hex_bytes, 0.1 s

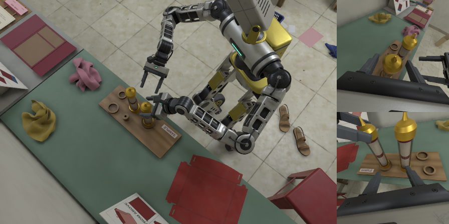R -97 1198 675, -36 54 -76, -90 0 43, 68. L -105 1135 545, -78 57 25, 31 0 95, 75. Camera 1333, 0 91 42, 100 0 0

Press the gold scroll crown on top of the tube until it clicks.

80080080080080080062082380478E800800800528
